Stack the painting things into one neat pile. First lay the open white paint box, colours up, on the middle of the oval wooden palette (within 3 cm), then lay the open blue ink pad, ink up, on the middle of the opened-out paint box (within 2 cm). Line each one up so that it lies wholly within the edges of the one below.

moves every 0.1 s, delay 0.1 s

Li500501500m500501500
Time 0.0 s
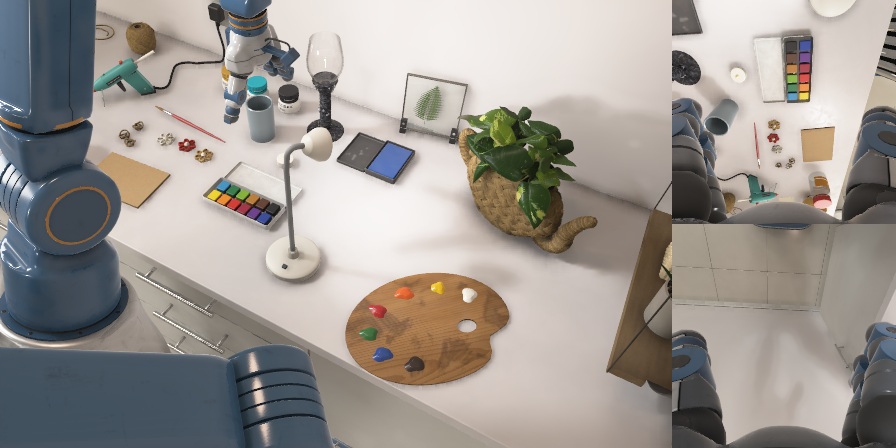C550 R492644283500600500550500587115t500428616i515570617m485570617e422559268 L469647448500600500450500413115t500572616i515429617m485429617e434548394

L498506500t500495500i500506500m500506500
L495516499t500488500i500512500m500512500
L492528499501500500500t500488500i500511500m500511500
L490537499501500499500t500490499i500511499m500511499
L488544499501500499500t500492500i500506500m500506500
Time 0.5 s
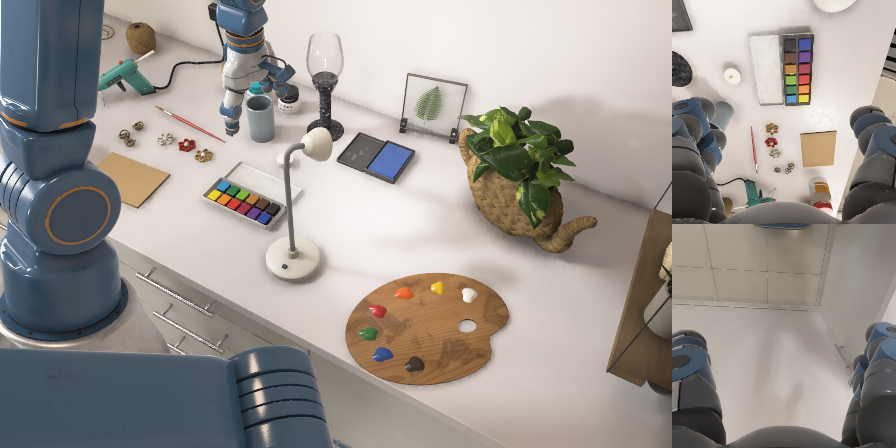C550 R492644283500600500550500587115t500428616i515570617m485570617e422559268 L466656447500600501450501413098t500561616i515441618m485441618e436550396

L487548498501500499500t500495501
L487549498501500499500t500499500i500502500m500502500
L486549498502500499500t500499500
L487545498t500491500i500508500m500508500
L488540498t500499500i500502500m500502500
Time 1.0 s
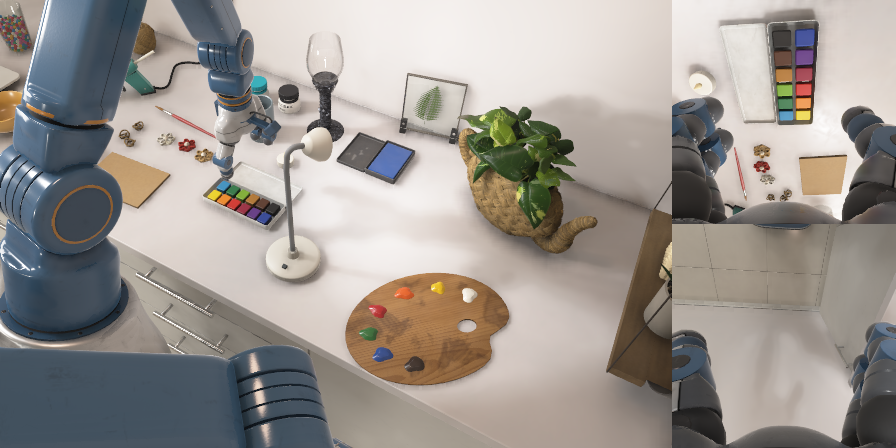C550 R492644283500600500550500587115t500428616i515570617m485570617e422559268 L459683446502600503450503413087t500556616i515446618m485446618e446559408

L491533499501500499500t500498500i500503500m500503500
L494524499t500501499i500499500m500499500
L496513499
hold
L500500499
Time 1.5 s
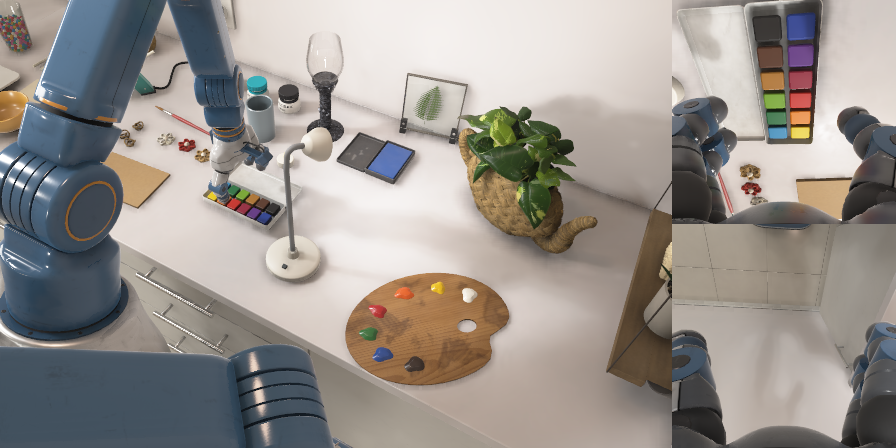C550 R492644283500600500550500587115t500428616i515570617m485570617e422559268 L455697446502600504450504413081t500553616i515449618m485449618e448569419

hold
hold
L500505501
L500513501
L500520500
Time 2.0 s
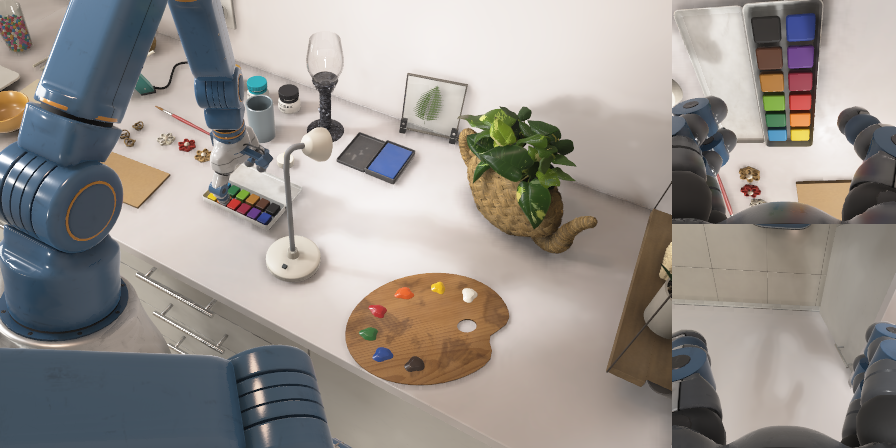C550 R492644283500600500550500587115t500428616i515570617m485570617e422559268 L455698446503600504450505413082t500553616i515449618m485449618e448570420

L500524500
L500522500
L500517500
L500513500
L500511500
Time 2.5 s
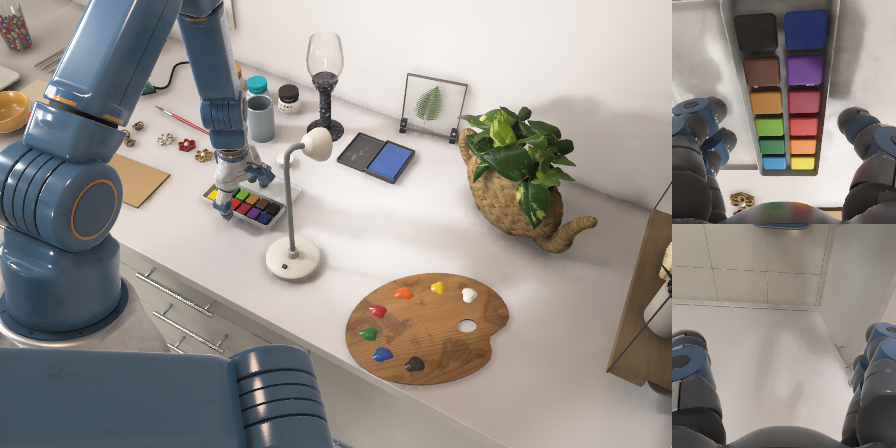C550 R492644283500600500550500587115t500428616i515570617m485570617e422559268 L455710446502600504450504413082t500553616i515449618m485449618e448579428

L500507500
L500503500
hold
Lt500499500
Lt500493500i500506500m500506500
Lt500488500i500511500m500511500
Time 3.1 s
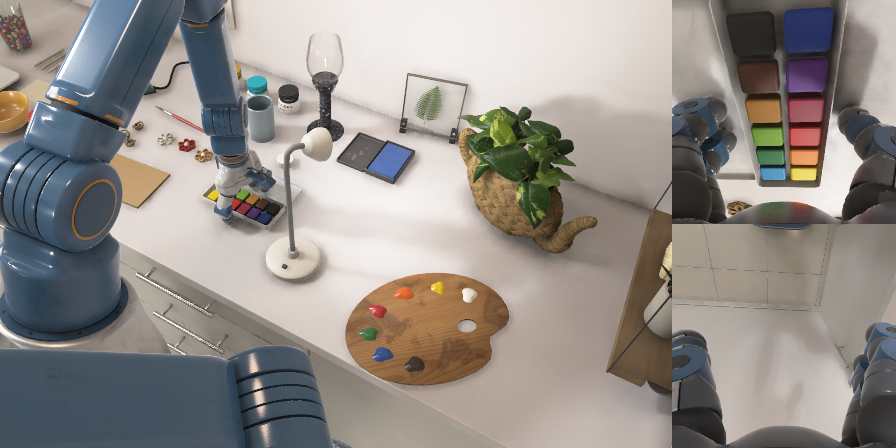C550 R492644283500600500550500587115t500428616i515570617m485570617e422559268 L455712446503600504450505413081t500552616i515448618m485449618e448582430

Lt500488500i500511500m500512500
Lt500489500i500512500m500512500
Lt500497500i500502500m500501500
Lt500491498i500505499m500505499
Lt500485496i500510498m500510498
Lt500483496i500512498m500512498
Lt500481495i500515497m500515497
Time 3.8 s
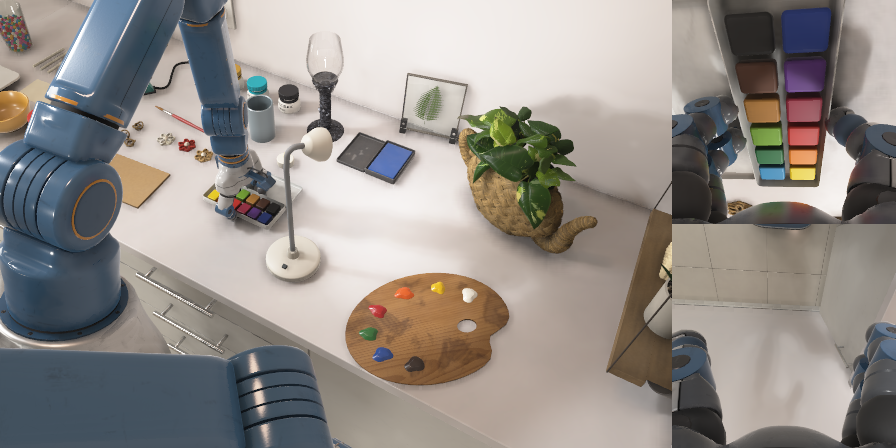C550 R492644283500600500550500587115t500428616i515570617m485570617e422559268 L456712446503600504450505413062t500542616i515457617m485457617e448582430

Li500516497
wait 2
L499494500
L500486500
L504476499500498500500
L510469497500495500500
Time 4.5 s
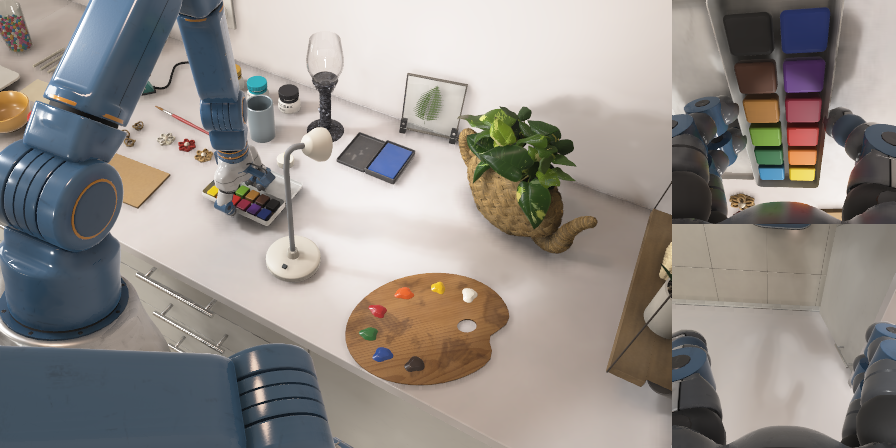C550 R492644283500600500550500587115t500428616i515570617m485570617e422559268 L456708446503600504451505413062t500542615i515457617m485457617e448579428

L522466497500493500500
L533468499500492500500
L543474502500492501500
L548481505500492501500
L551487506500492500500
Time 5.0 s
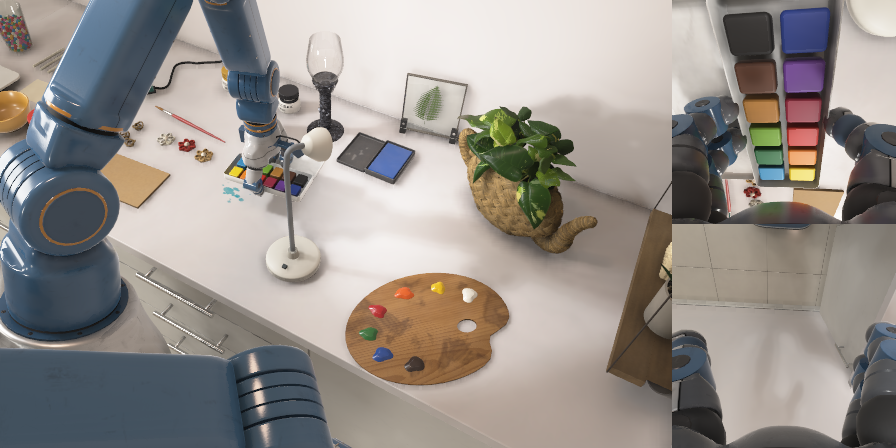C550 R492644283500600500550500587115t500428616i515570617m485570617e422559268 L473692445502600504463504407062t500542615i515457617m485457617e458568412

L552492505500492500500
L553496500500492500500
L553499494500492500500
L550502486501491500500
L546503477501491499500
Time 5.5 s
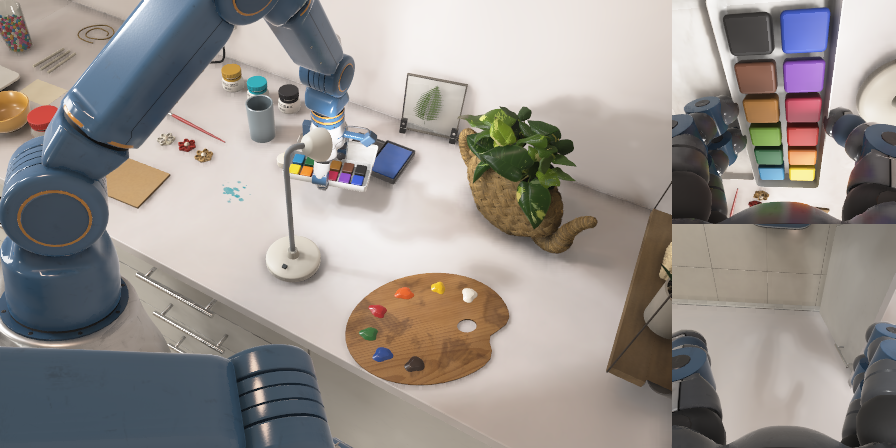C550 R492644283500600500550500587115t500428616i515570617m485570617e422559268 L502689445500600504479504402062t500542615i515457617m485457617e472574403

L541504468500492499500
L536504462500492500500
L530504457501492500500
L525505453501492499500
L522505452500491499500
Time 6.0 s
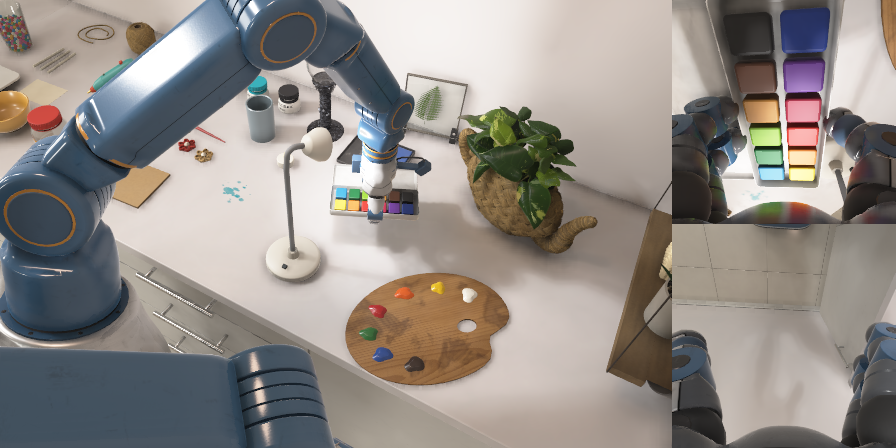C550 R492644283500600500550500587115t500428616i515570617m485570617e422559268 L522692425500600505495505400062t500542615i515457617m485457617e484579389

L519505451500491500500
L517505451500492500500e509504469
L517506450500492500500e508505469
L517507450500492500500
L516507450500492500500
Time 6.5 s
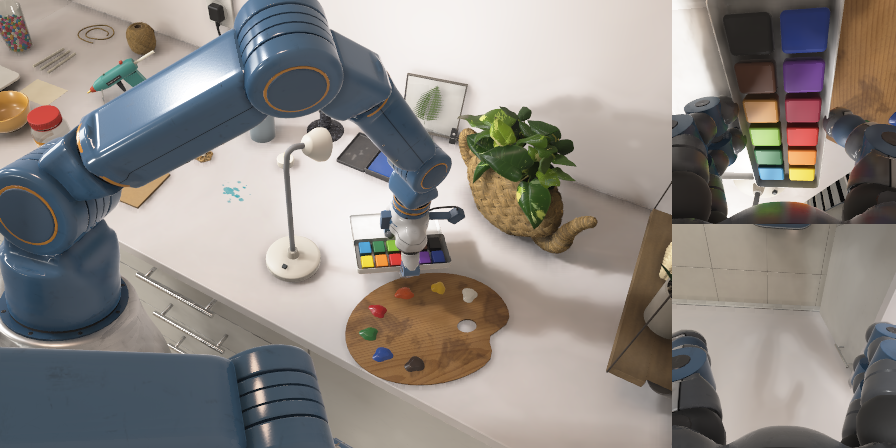C550 R492644283500600500550500587115t500428616i515570617m485570617e422559268 L533695397500600505511505401062t500542615i515457617m485457617e490581372

L516508450500492500500
L516509453500492499500
L515509459500493499500
L513508467500494500500
L509506477500496500500
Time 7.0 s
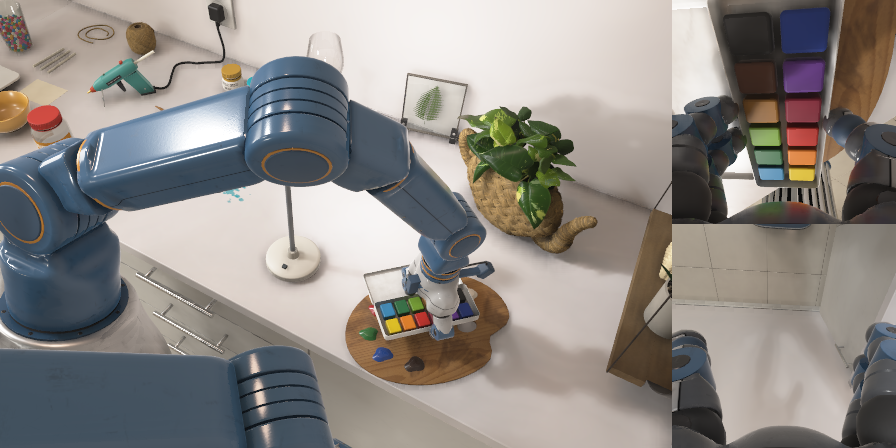C550 R492644283500600500550500587115t500428616i515570617m485570617e422559268 L542701372499600505526505404062t500542615i515457617m485457617e493588353

L506504486500497500500
L503501494
L500500499
hold
hold
hold
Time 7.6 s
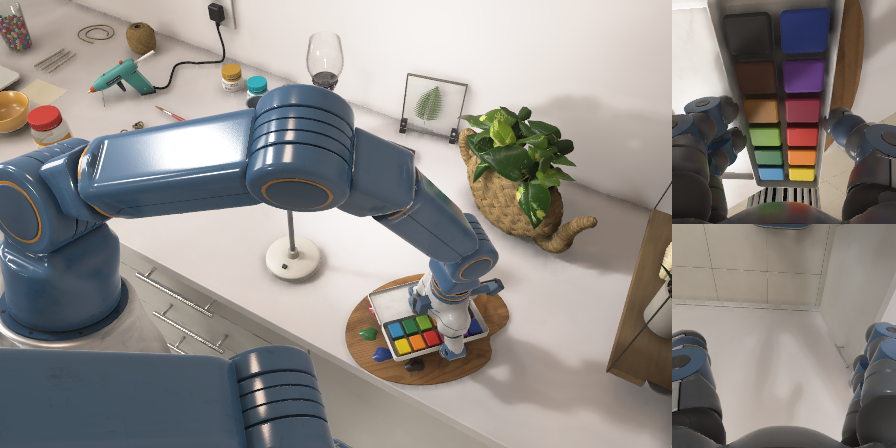C550 R492644283500600500550500587115t500428616i515570617m485570617e422559268 L544703366499600505530505405062t500542615i515457617m485457617e494592348

L500499500
L500503500
L500511500
L499516500
L499514500
L500510500
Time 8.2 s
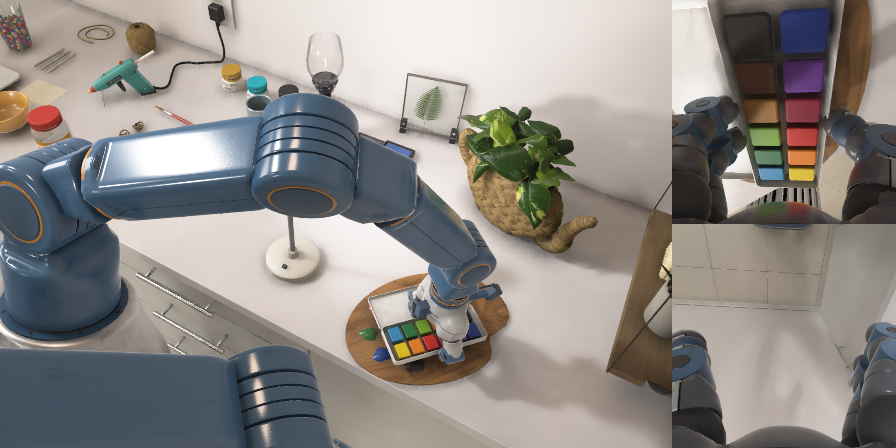C550 R492644283500600500550500587115t500428616i515570617m485570617e422559268 L544707366499600505530505405062t500542615i515457617m485457617e495595348

L499509500
L499506500
hold
hold
hold
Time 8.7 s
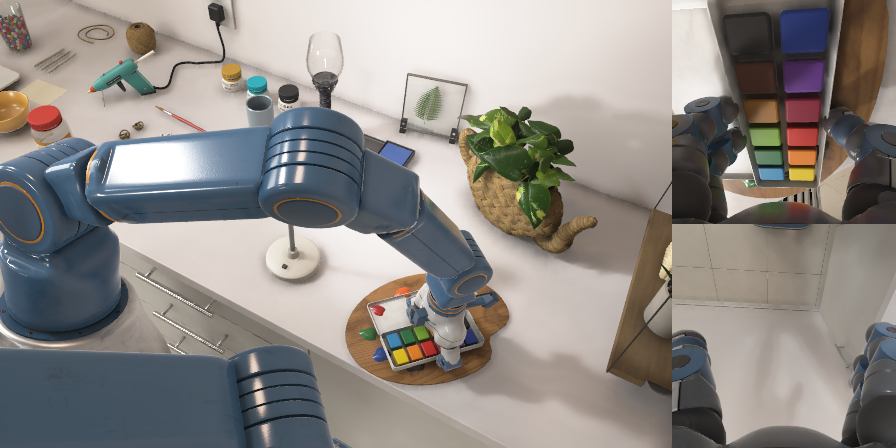C550 R492644283500600500550500587115t500428616i515570617m485570617e422559268 L544711366499600505530505405062t500542615i515457617m485457617e496598348

Lt500491498i500508499m500508499
L500501500t500499500i500501500m500501500
Lt500501500i500499500m500499500
Lt500502500i500498500m500498500
Lt500502500i500498500m500498500
Lt500503500i500497500m500497500
Lt500503500i500497500m500497500
Lt500504500i500497500m500497500
Li500497500m500497500
hold
L499497500m500498500
L499490500
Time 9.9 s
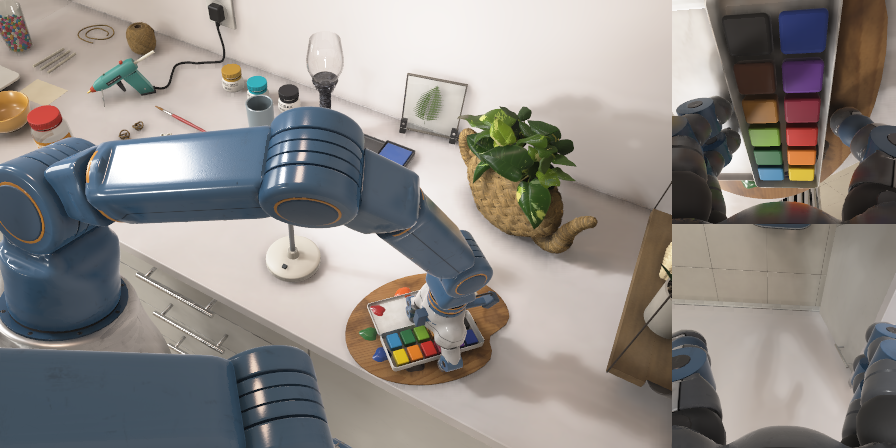C550 R492644283500600500550500587115t500428616i515570617m485570617e422559268 L544711366499600505530505405073t500547615i515452617m485452617e496598349

L500483503500502500500t500506500i500495500m500495500
L500479508500506500500t500511500i500490500m500490500
L498480518500510499500t500514500i500487500m500485500
L497483530500514498500t500517500i500482500m500482500
L496487539501517498500t500514501i500488501m500489501
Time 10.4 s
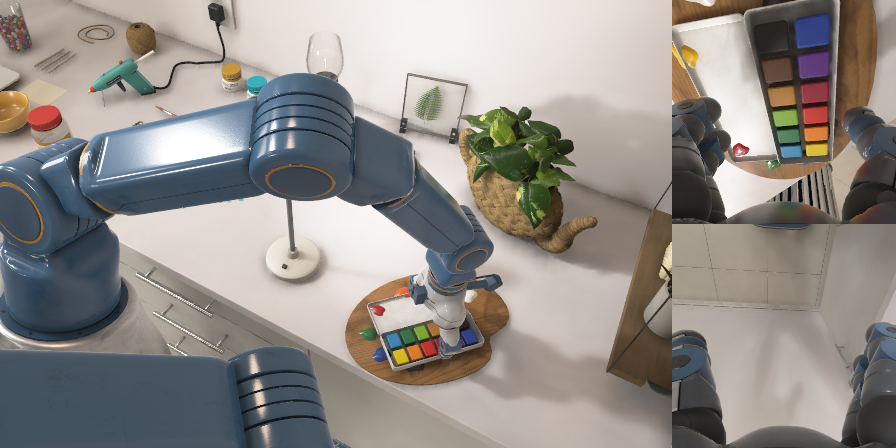C550 R492644283500600500550500587115t500428616i515570617m485570617e422559268 L544702372501600505518505402095t500558616i515442618m485441618e494591352

L495491543501517498500i500494500
L494494545501517499500t500504500i500497499m500497499
L494494545501518499500t500502499i500498499m500498499
L494495546501518498500
L494496546501518498500
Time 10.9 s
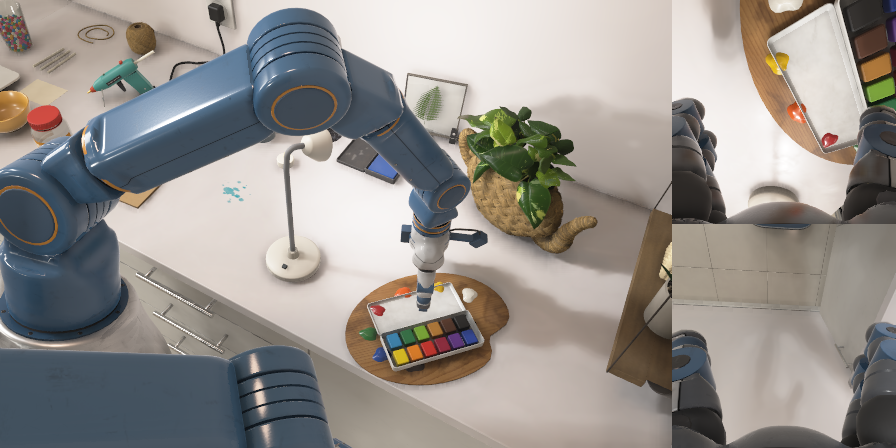C550 R492644283500600500550500587115t500428616i515570617m485570617e422559268 L541698396506600506484506401115t500571616i515431617m485431617e492585370

L493496545501518498500m500499500
L494496545502517497500t500501500
L494496545502517498500
L494497545502518498500
L494498546502518498500
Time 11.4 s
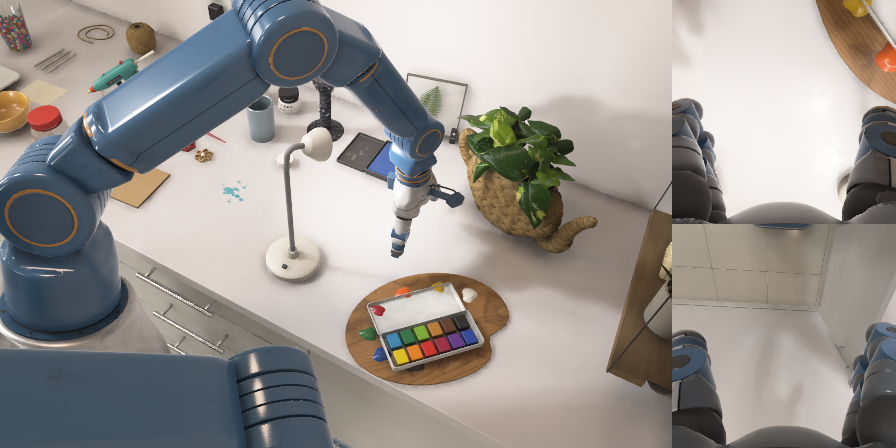C550 R492644283500600500550500587115t500428616i515570617m485570617e422559268 L538696421511599506453510413115t500572615i515430617m485429617e487584389

L495499546503517498500
L495499545503517498500
L495500545503518498500
L495501546503518498500
L496502545503517498500
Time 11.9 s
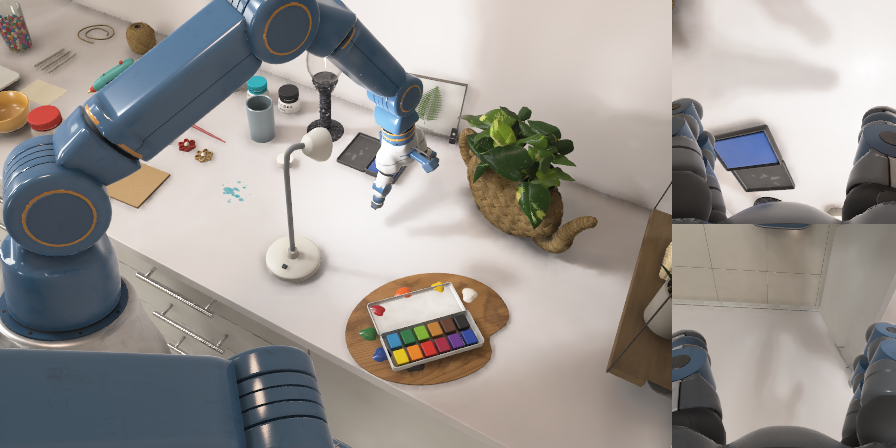C550 R492644283500600500550500587115t500428616i515570617m485570617e422559268 L535695447517598506426517435115t500572616i515430617m485429617e481589407

L497502545504517497500
L497503545504517497500
L497504544504517498500
L498504541504516498500
L499503533503513498500
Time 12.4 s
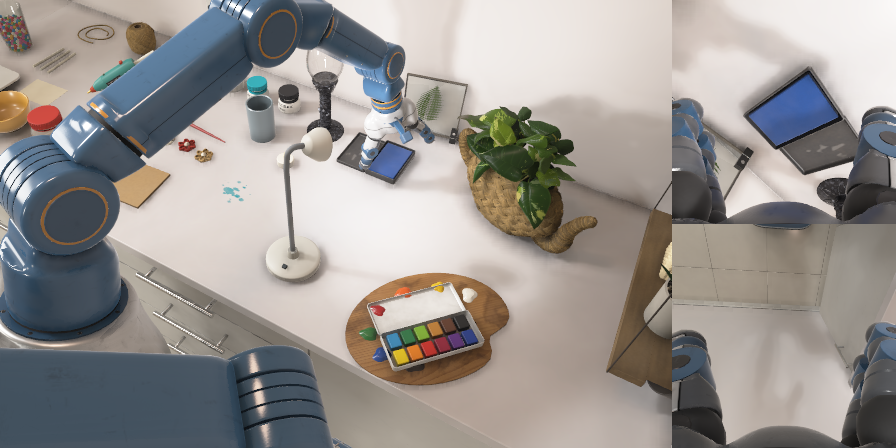C550 R492644283500600500550500587115t500428616i515570617m485570617e422559268 L534697472523597506410523463115t500572616i515430617m485429617e475601422

L499502523502509499500
L499501514502505499500
hold
L500500501
hold
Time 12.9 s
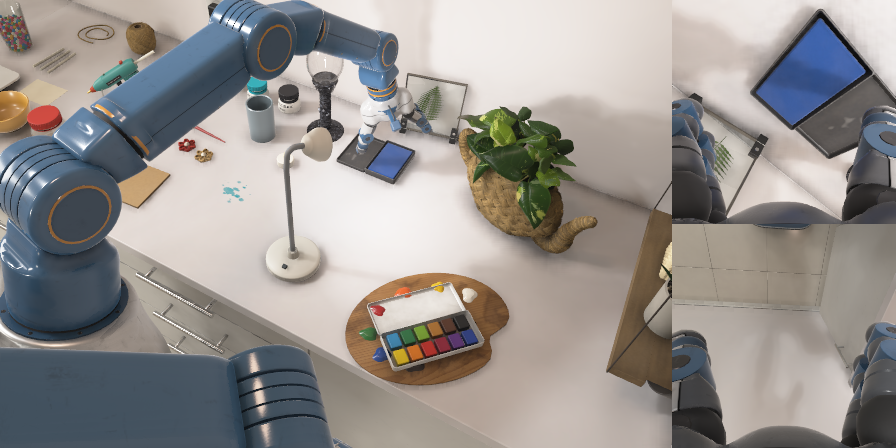C550 R492644283500600500550500587115t500428616i515570617m485570617e422559268 L533698481525597507407526475115t500572616i515430617m485429617e472610427

hold
L500508500
L500516500
L499518500
L499516499
L500514499
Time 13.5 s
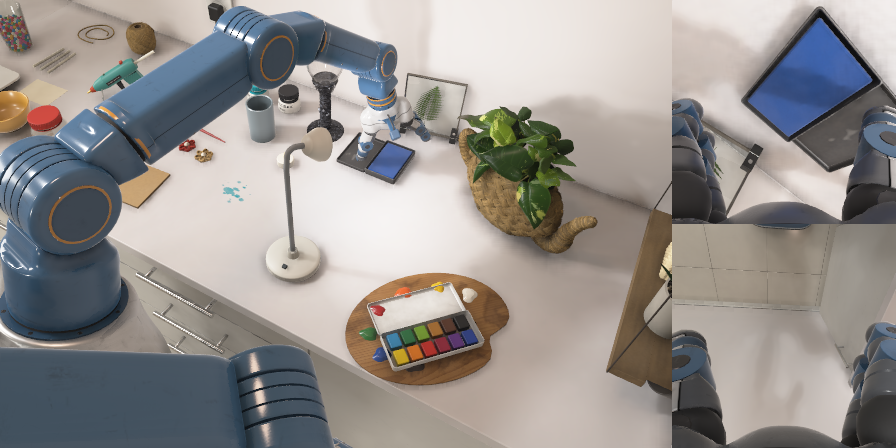C550 R492644283500600500550500587115t500428616i515570617m485570617e422559268 L533705481525597507407526475115t500572616i515430617m485429617e473614427

L500510500
L496505498
L491502494
L486501490
L482501488
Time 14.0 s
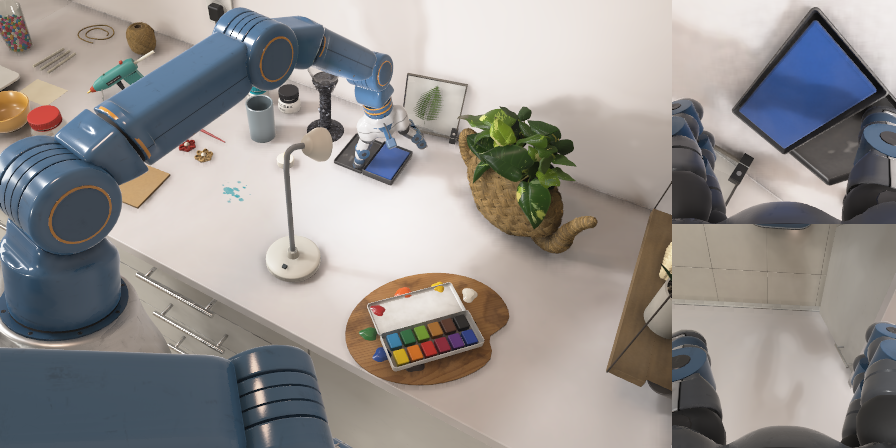C550 R492644283500600500550500587115t500428616i515570617m485570617e422559268 L531708479525597507407526475115t500572616i515430617m485429617e473615428

L483501488
L486501490
L492501494
L497501498
L499501500
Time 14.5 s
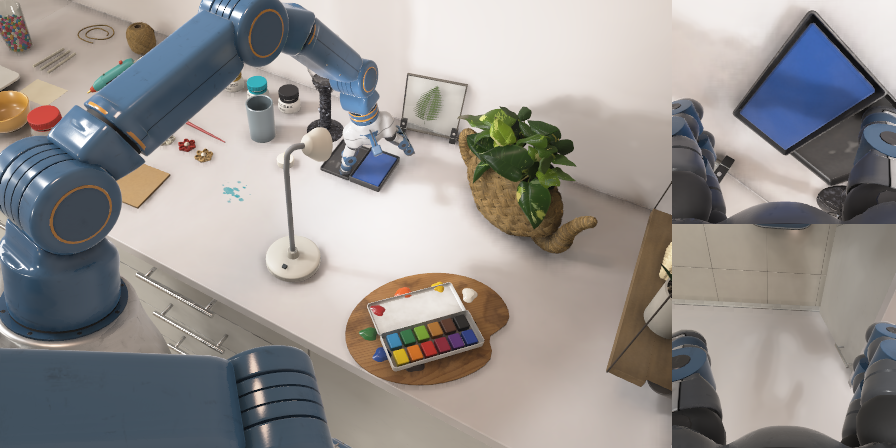C550 R492644283500600500550500587115t500428616i515570617m485570617e422559268 L524708474525597507407526475115t500572616i515430617m485429617e470605428

hold
L499500500
L500496500
L500491500500499500500
L500489500499495501500
L500491500497491502500
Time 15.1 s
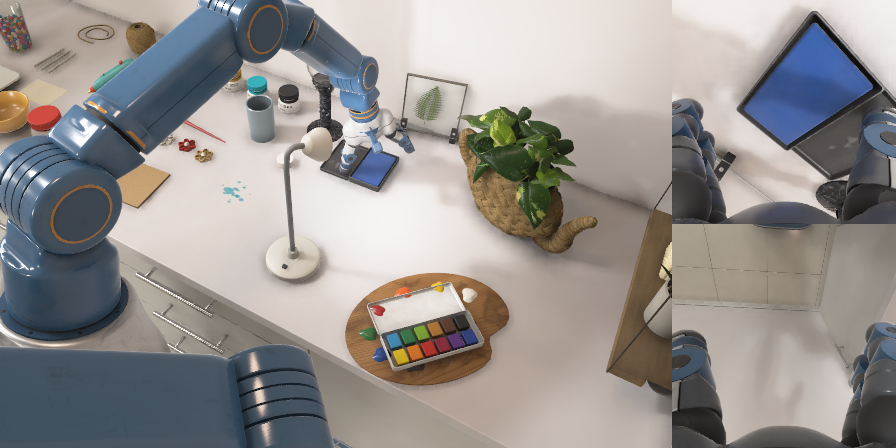C550 R492644283500600500550500587115t500428616i515570617m485570617e422559268 L524706474524597507407525473115t500572616i515430617m485429617e470604428

L500493501496488503500
L500494500496486504500
L499495500496484504500
L499495500496484504500
L498494500496485504500
